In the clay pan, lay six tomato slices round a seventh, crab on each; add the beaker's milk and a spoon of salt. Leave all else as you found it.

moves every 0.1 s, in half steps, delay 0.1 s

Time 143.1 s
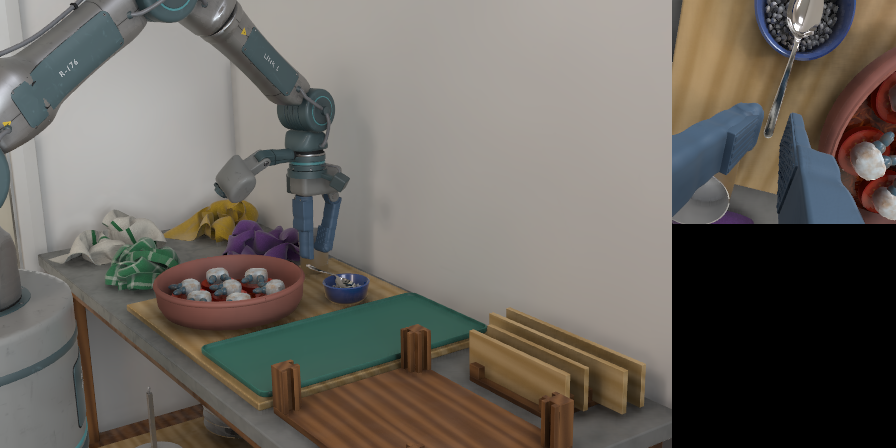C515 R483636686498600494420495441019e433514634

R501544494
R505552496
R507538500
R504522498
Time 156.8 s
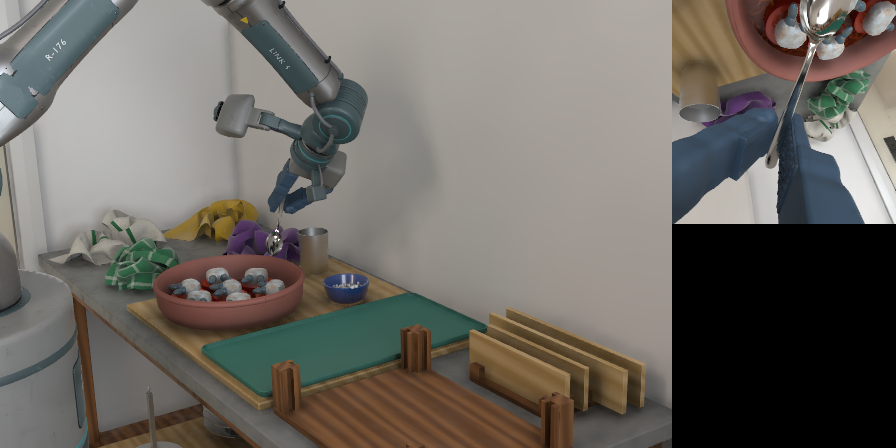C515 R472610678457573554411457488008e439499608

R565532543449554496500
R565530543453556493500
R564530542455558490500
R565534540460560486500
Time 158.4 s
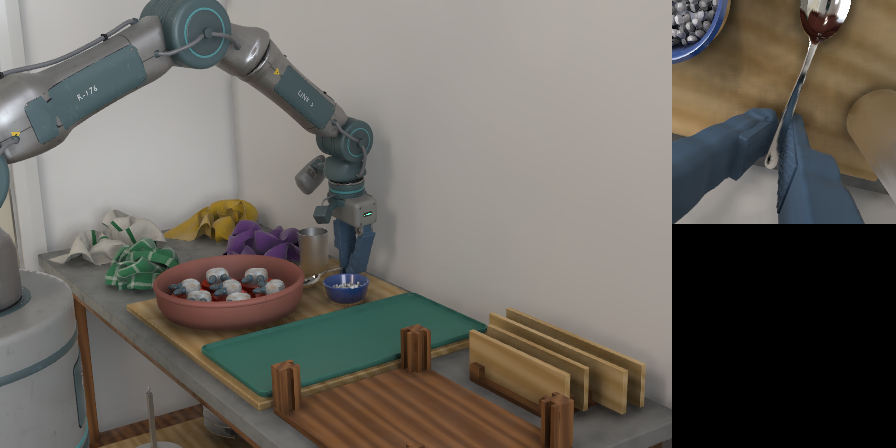C515 R501648698501599511442491581008e443531636

hold
hold
hold
R499494495
hold
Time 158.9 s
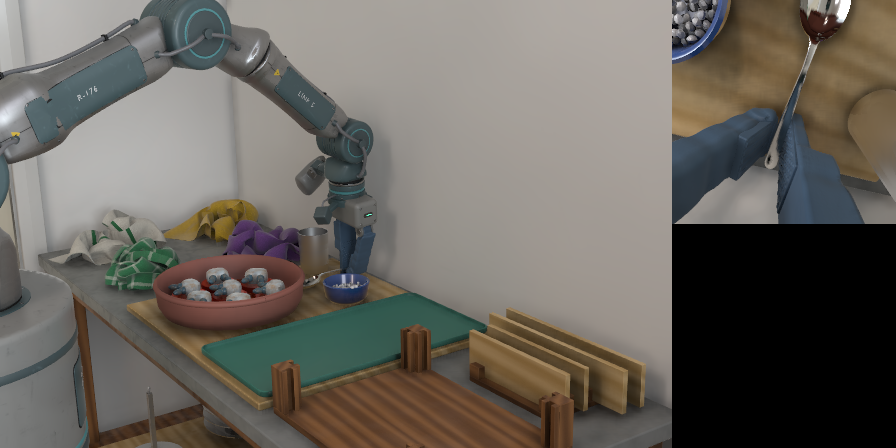C515 R501649698501599511442491581008e443531636

hold
R499496497
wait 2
R499496497500502500510
R499496497500502500508
hold
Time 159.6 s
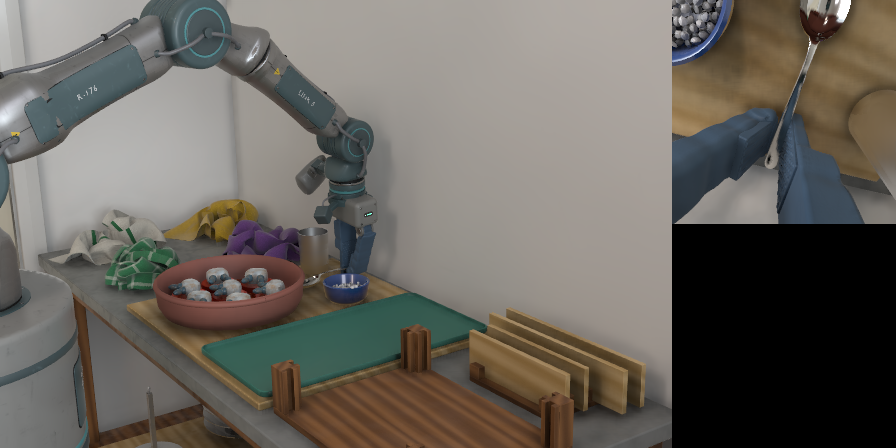C515 R501648698501599511442491581008e443531635

hold
R498482499
R498456499
R497426498
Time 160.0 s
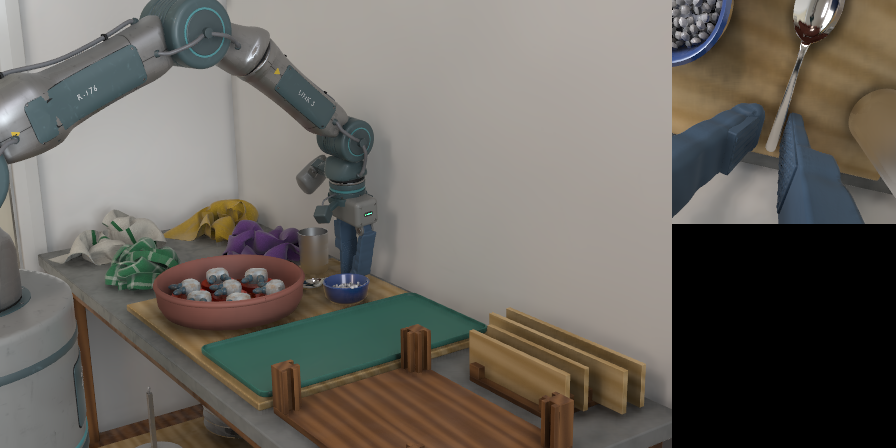C515 R501647698501599511442491581016e443530635

R495410497499502497500
R483408509499510490500
R462418526499522478500
R442440540499532469540
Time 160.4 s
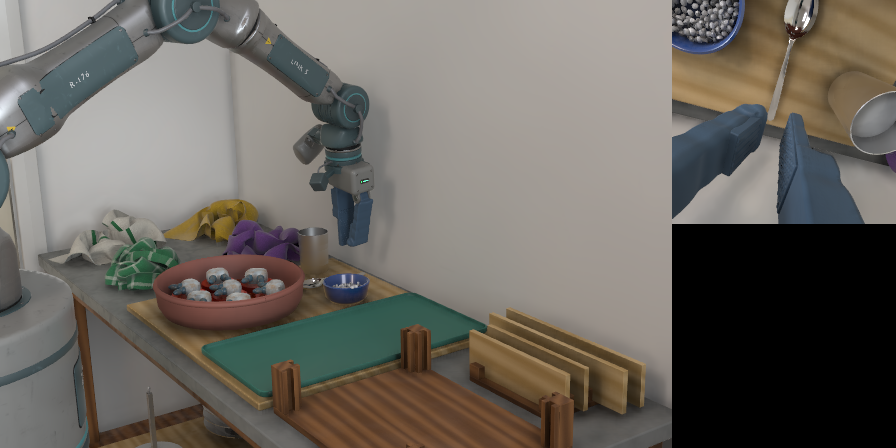C515 R500631699504599511444493583016e438519633

R432466546503538463540
R430486549505540459540
R429492551510540459527
R431492550513538459500
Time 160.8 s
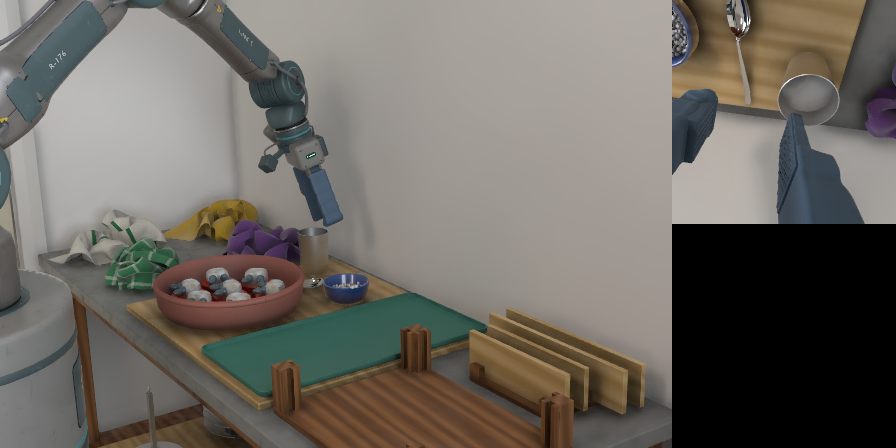C515 R487624707530595508466503594059e422508638

R445500539513530466500
R464514525509520477500
R485516510504510489500
R495508501
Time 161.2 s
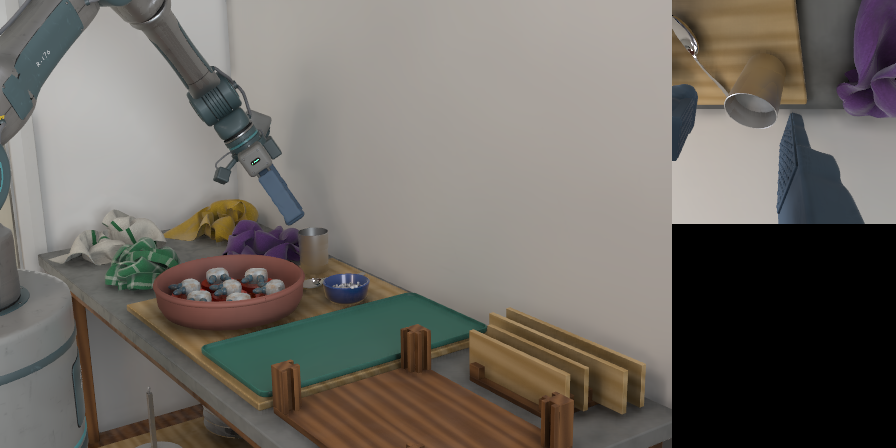C515 R476625716553585506487501599066e410509645

hold
hold
R510514494
R521532492
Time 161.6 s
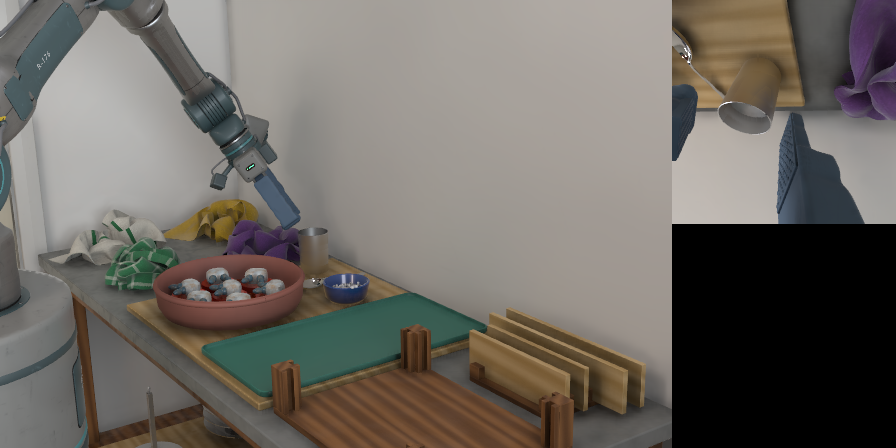C515 R475626716554584506489500599066e410510646

R530546492
R530546497
R530542497
R527538497
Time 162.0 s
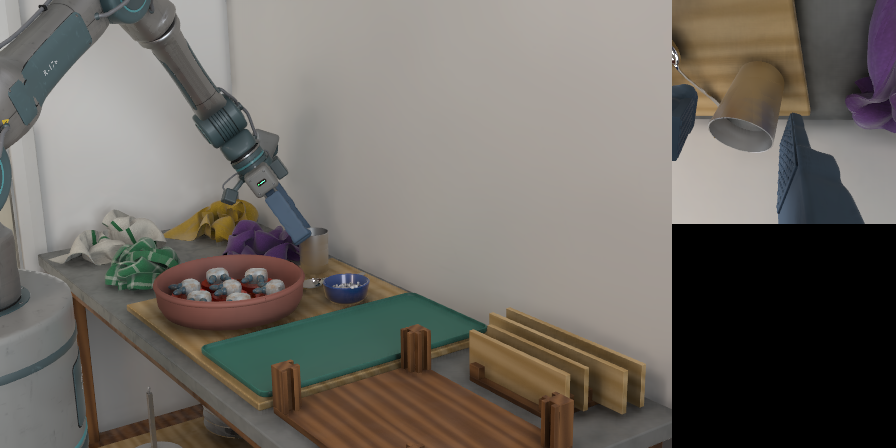C515 R480634716554584506489501599066e414516649

R519530495
R513520494
R507508495
R502500497
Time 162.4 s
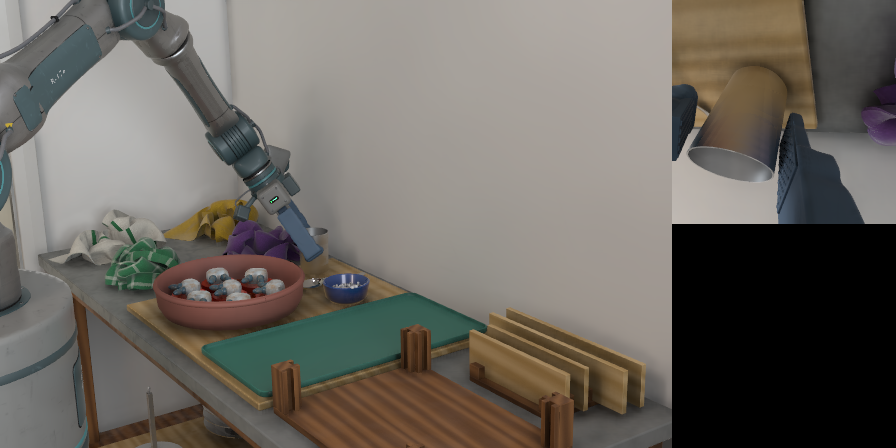C515 R485641716554584506489501599066e417522650

hold
R498496496500500500478
hold
hold
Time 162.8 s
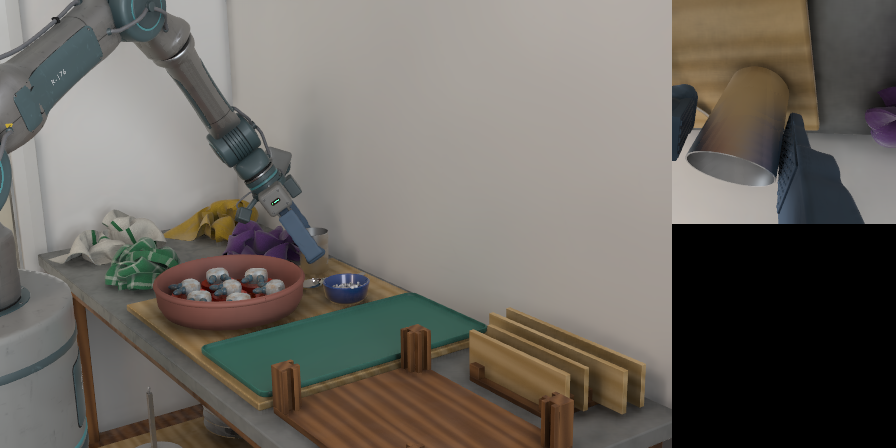C515 R485642715554584506489501599066e418522650

hold
hold
hold
hold
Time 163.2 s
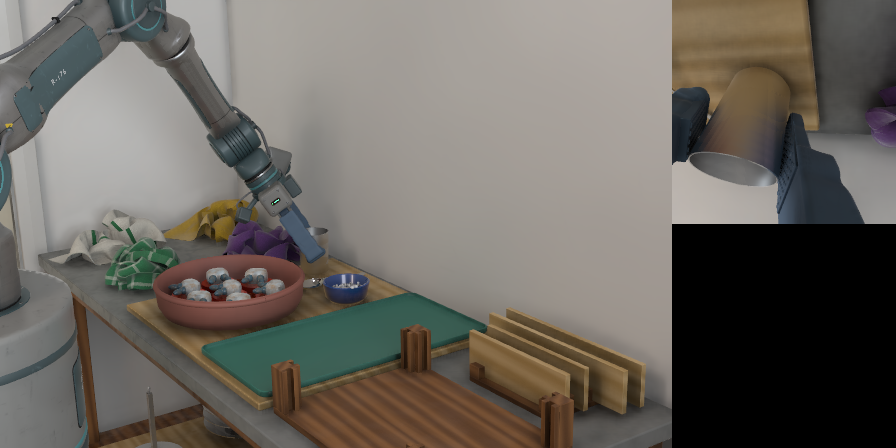C515 R485642715554584506489501599059e418522650

hold
R499478497
R499456497
R496434495
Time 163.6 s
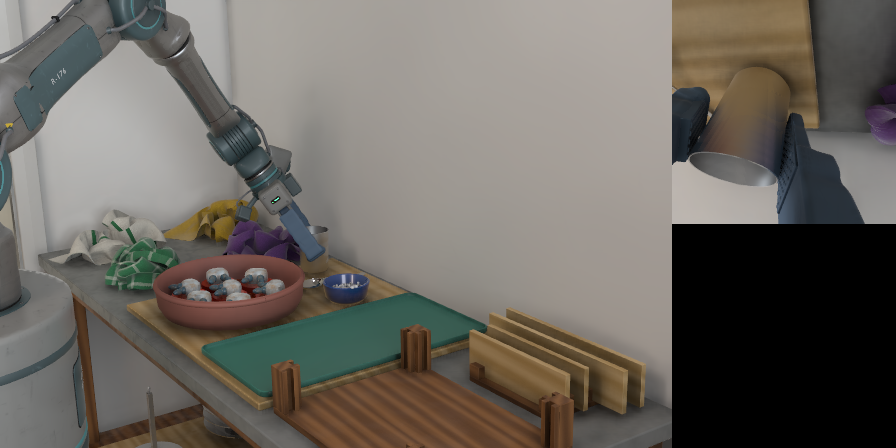C515 R485640715554584506489500599058e417521650

R490426489500504500500
R475430476501508503500
R457446459500510504500
R444468442500514507500
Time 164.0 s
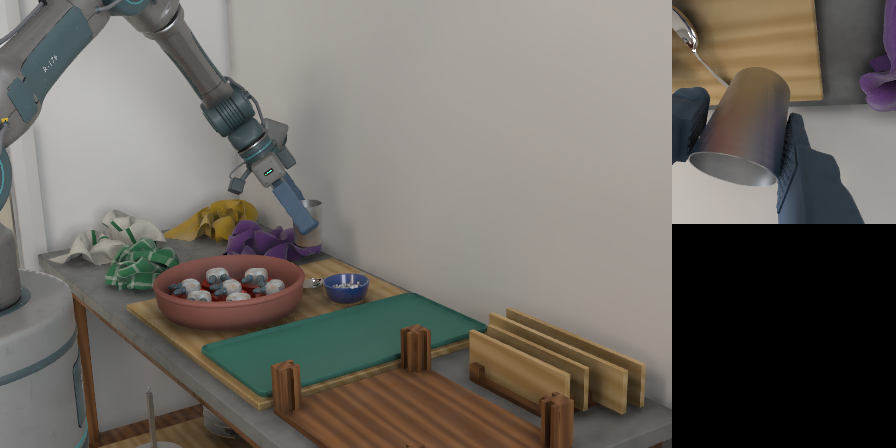C515 R482627712553585505492500600058e414512645

R436484435499516509500
R433494433499518509500
R432498435498516511500
R432500435499516513500
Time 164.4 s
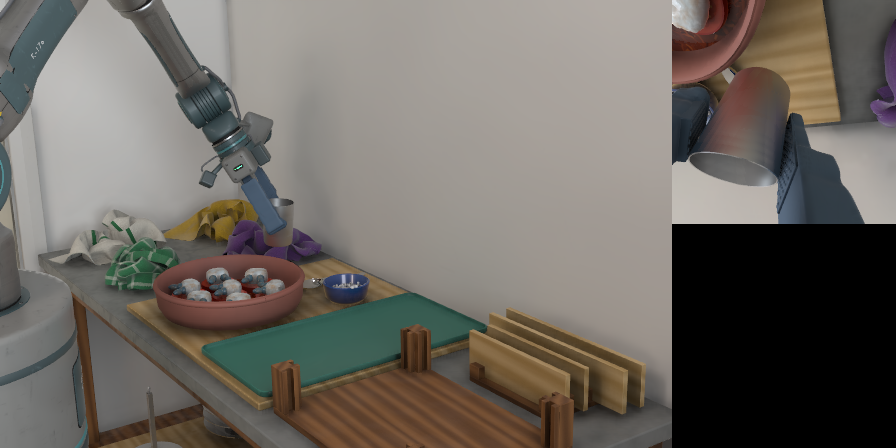C515 R470624700549587499503499600058e409501639

R433500436500516516500
R435500437502516520500
R434502438503516523500
R434502438504516525500
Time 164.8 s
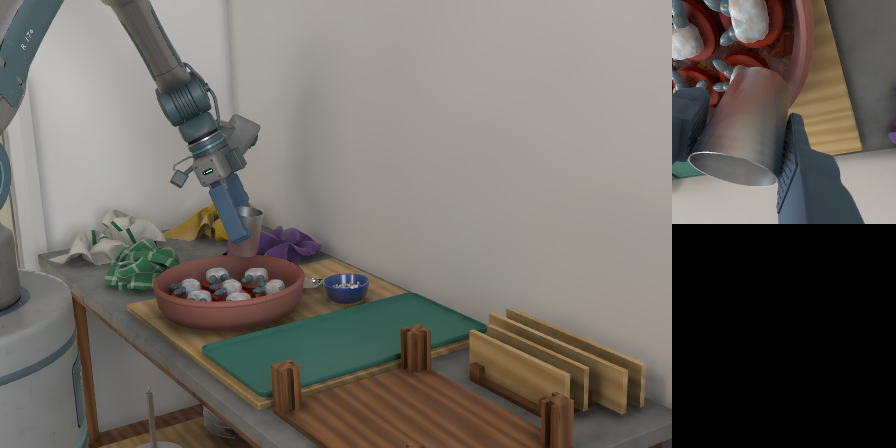C515 R457624687538592496514499599058e405494634

R435502441504516525500
R439500446505514524500
R446502450504514521500
R458500461502510517500
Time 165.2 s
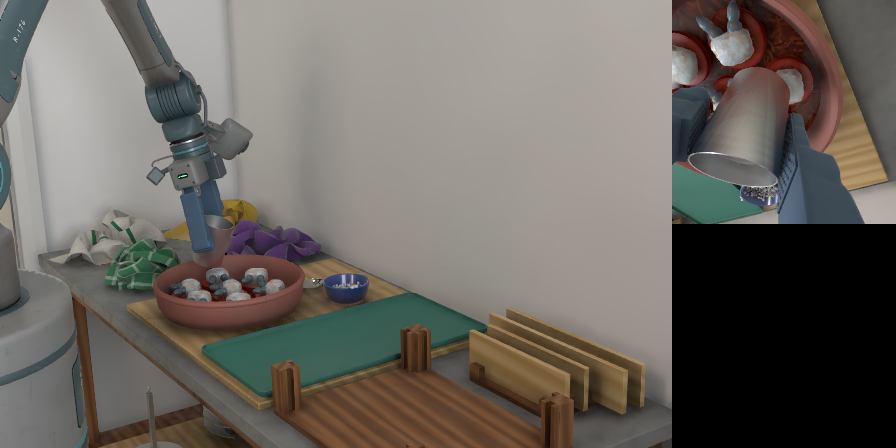C515 R444625676522597496524499597058e403488627

R471500471500506512500
R484498484500504507500
hold
hold
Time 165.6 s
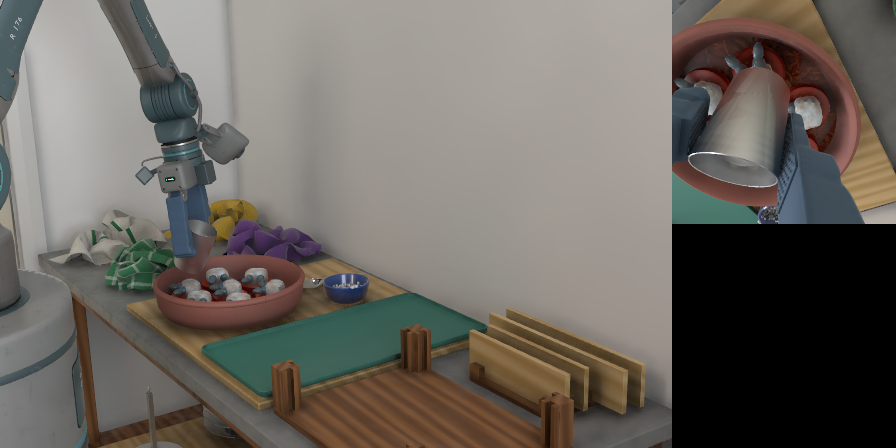C515 R439626671515599496529500596058e403486623

hold
hold
R498502496504500514500
R498506496507500527500
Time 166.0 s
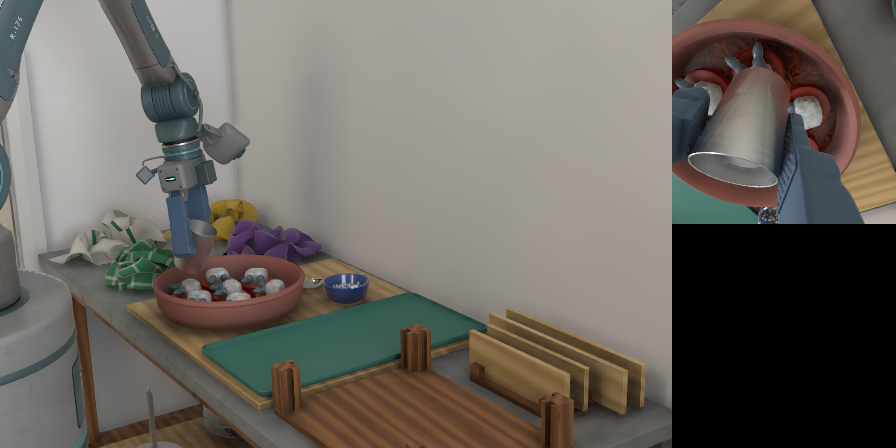C515 R439626671514599496529500596058e403486623

R499506497510500534500
R499504497510500534500
R497500498511500529500
R496500500510500527500
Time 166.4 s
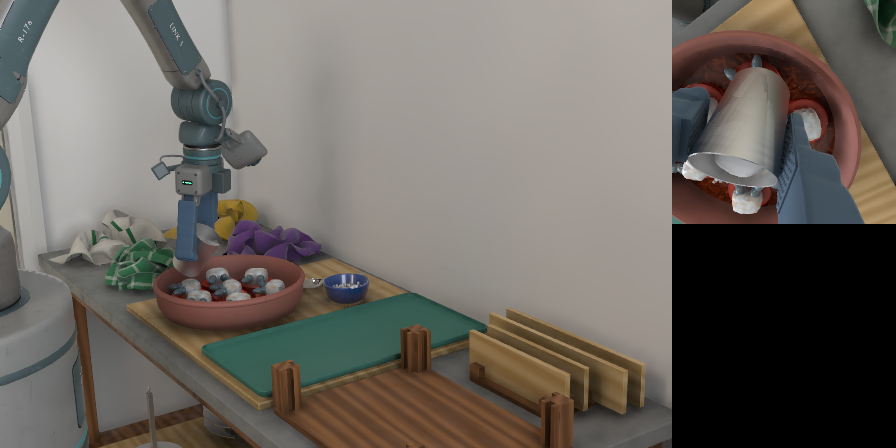C515 R439627671491600502529501596058e410487622

R494500499509500524500
R494500499506500525500
R494498499506500525500
R496498500509500524500
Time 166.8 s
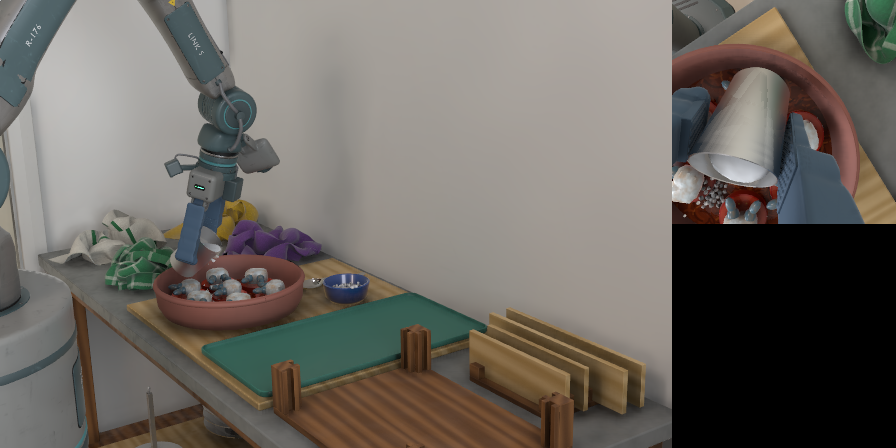C515 R438628671474596507529501596058e417490621

R497498498509500524500
R497500498509500524500
R497500498506500525500
R497502498506500525500
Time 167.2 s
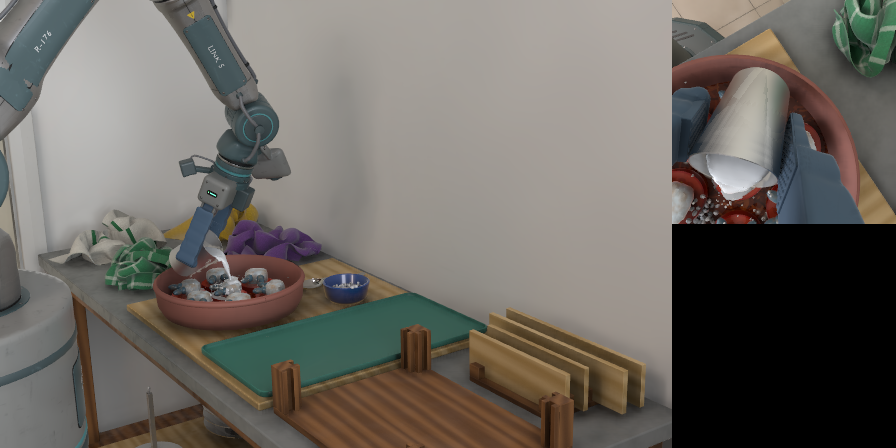C515 R438628672458590513529500596058e423494621

R498500496506500525500
R498502496509500524500
R498502496509500524500
R499502497507500523500
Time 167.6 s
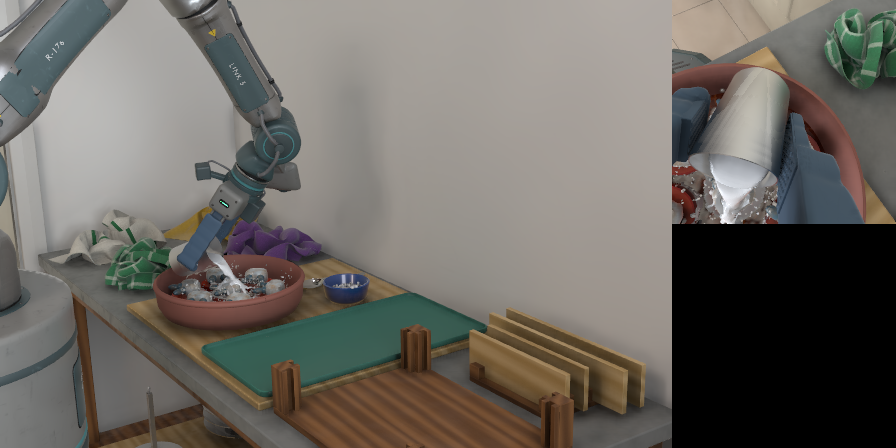C515 R437629672444581517529500596058e431500622

R499502497506500525500
R499502497506500525500
R499502497509500524500
R499500497509500524500
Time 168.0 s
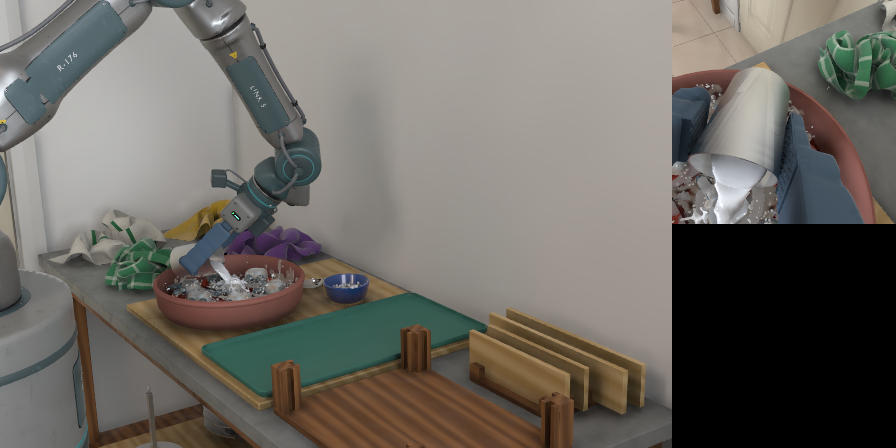C515 R438630671431569520528501596058e438508622

R500496496507500523500
R500492496506500525500
R502488497508500526500
R502486497509500528500
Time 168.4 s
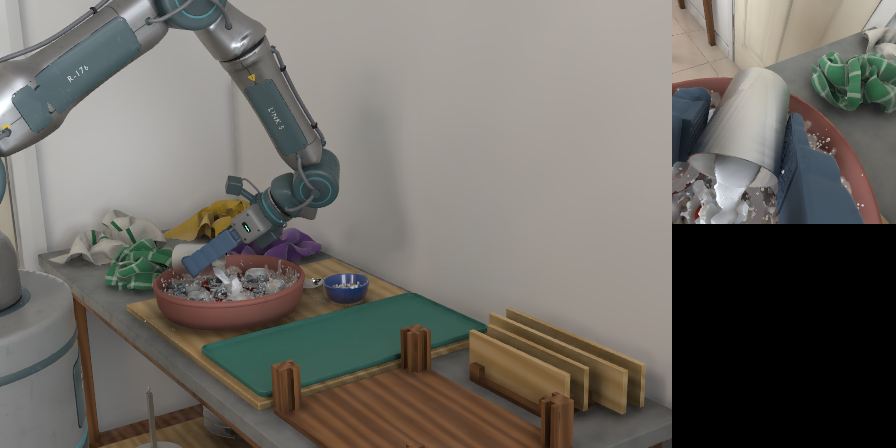C515 R438630671420555523528501596058e445516623

R505482496510500531500
R505480496510500531500
R505480496511502529500
R503482495508502526500
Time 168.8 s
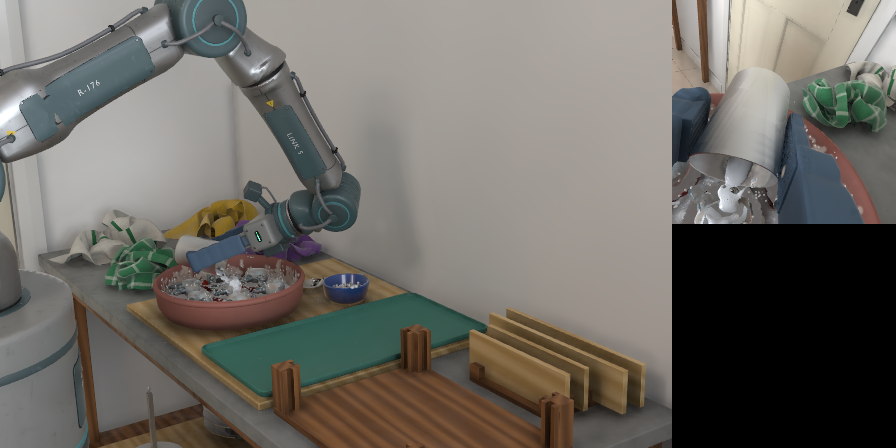C515 R439626671410536526528500596058e451525622

R500488496504500516500
hold
hold
hold
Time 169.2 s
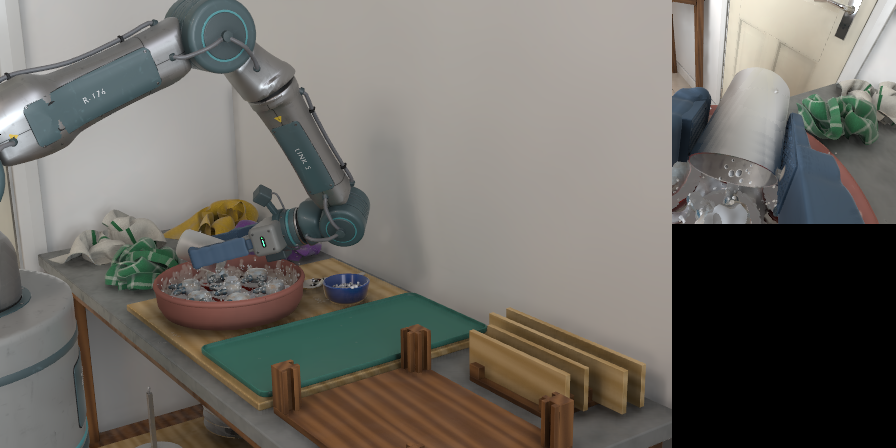C515 R440625671407526527528501596058e454531622

R499498497
R497502498497500489500
R493508500492500470500
R490510501485500447500
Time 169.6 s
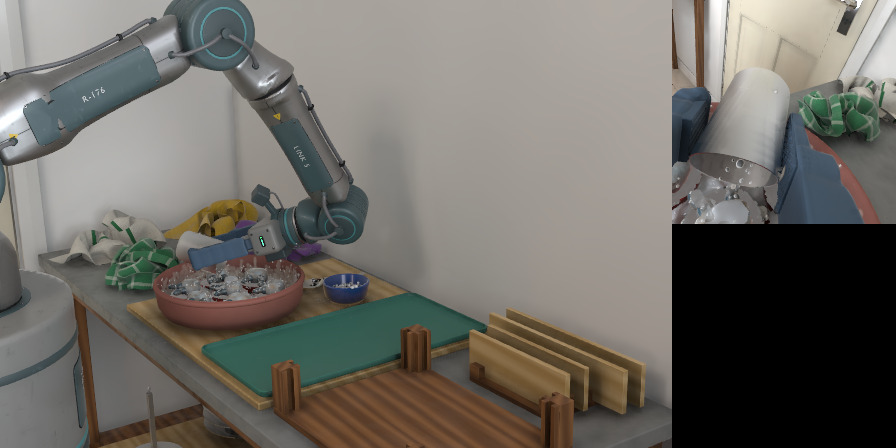C515 R439626671409531527528500596058e453530622

R488508500479500430500
R491500499475500420500
R495492501474498418500
R497488501472498417500
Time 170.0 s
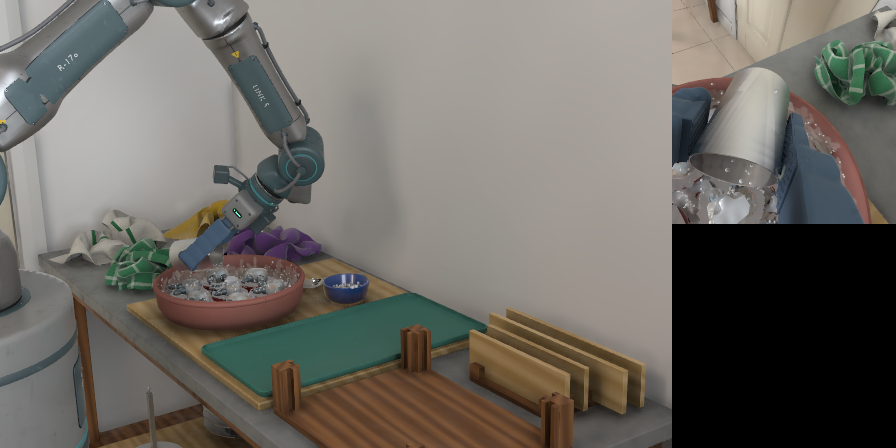C515 R437627671435573520529500596058e439507621

R496486500472500417500
R497486501475500420500
R501486505478498427500
R511488513481496433500
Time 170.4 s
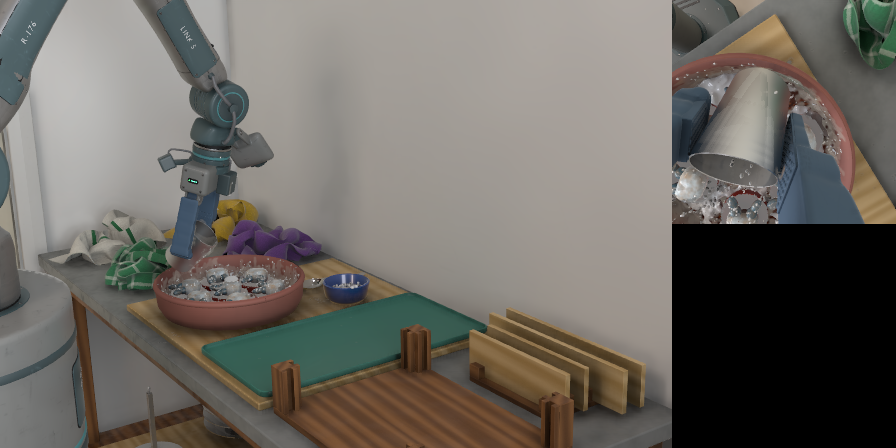C515 R437625672485599504529501596058e414488621

R542492536486490441500
R575496558490484450500
R596498570490482457500
R600496570491480460500
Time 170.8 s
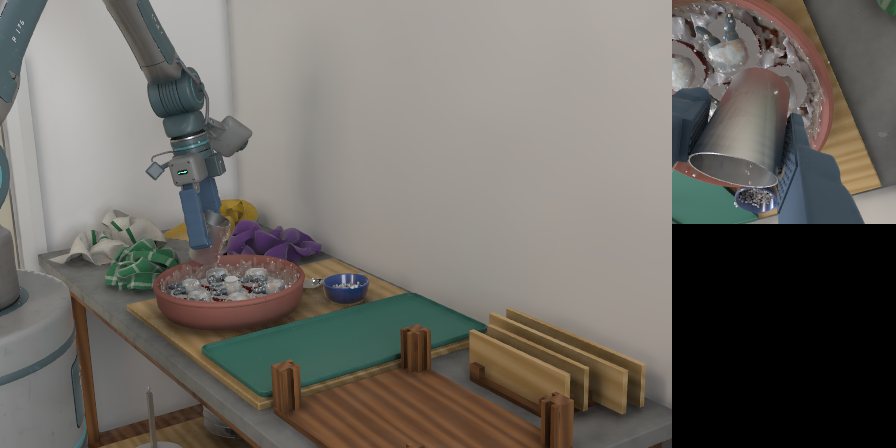C515 R447624680523597496520499598058e404488627

R599494572494480462500
R596496574496480467500
R593498578498480476500
R591502579499478481500
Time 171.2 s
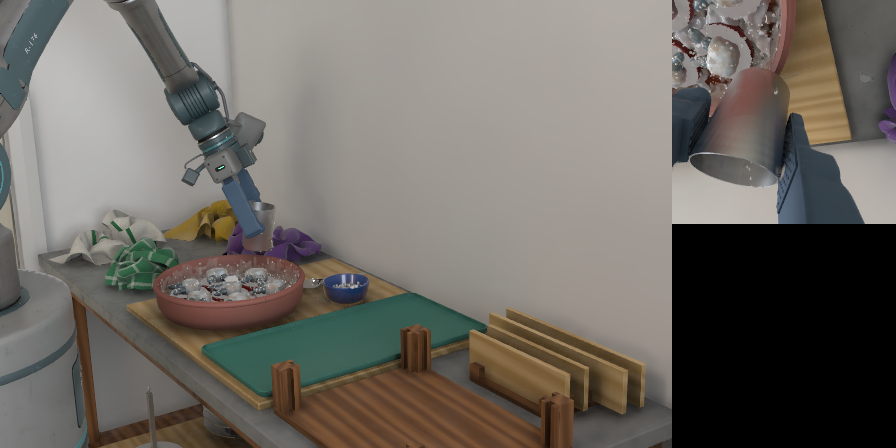C515 R466624696545589497506500600058e407497636

R587506577501478487500
R580518570500480488500
R560540551501486491500
R538560529501490494500
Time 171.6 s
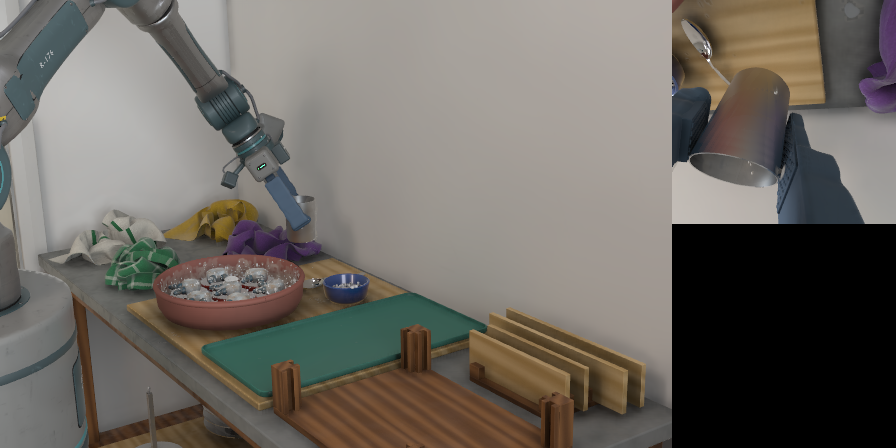C515 R482626713553585504492500600058e413509644

R518566508
R506558497
R501544494
R500528496
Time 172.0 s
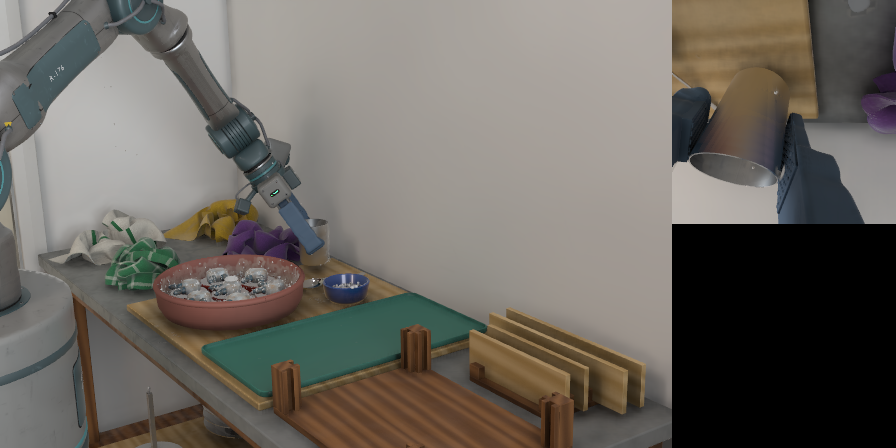C515 R485639716554584506489500599058e417519649

R500514496
hold
hold
R499498497500500500510
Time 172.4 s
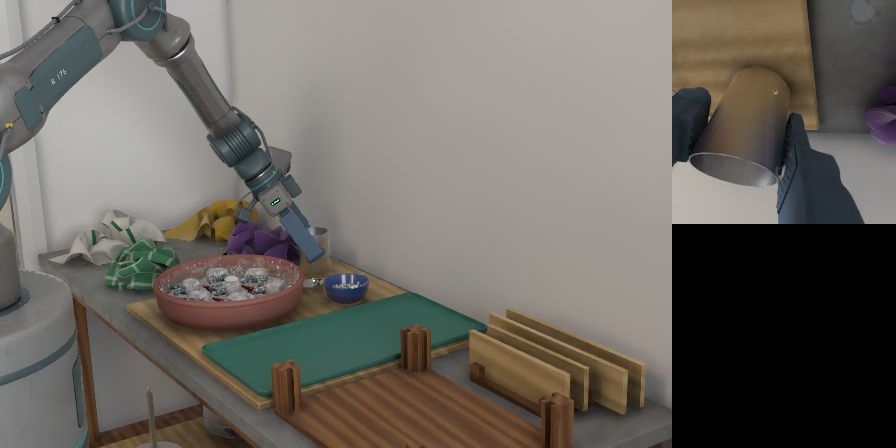C515 R485642715554584506489500599058e418522650

R499498497500500500508
hold
hold
R497494498
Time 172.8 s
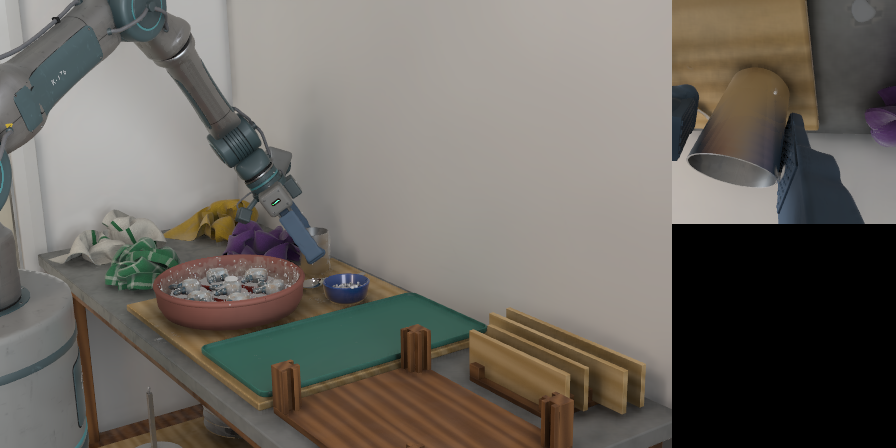C515 R485642715554584506489500599066e418522650

R489482498
R478466501
R468448500
R461440496
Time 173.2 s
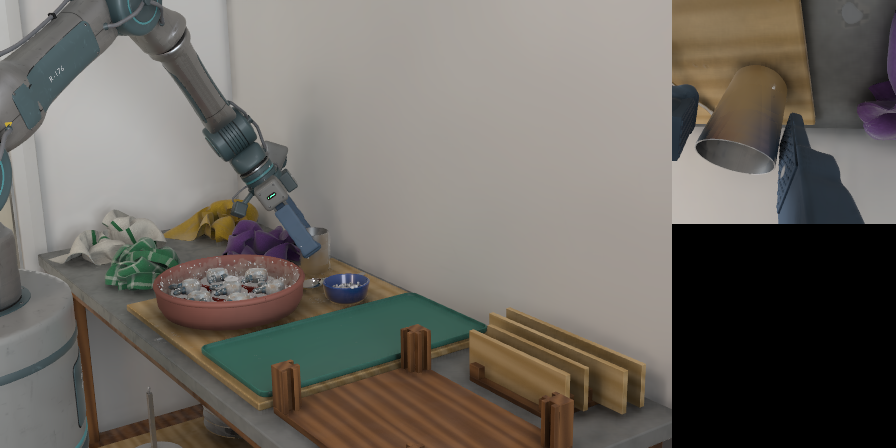C515 R483638716554584506489500599066e416520650

R460438486
R459440476500500500514
R450430466
R442422461
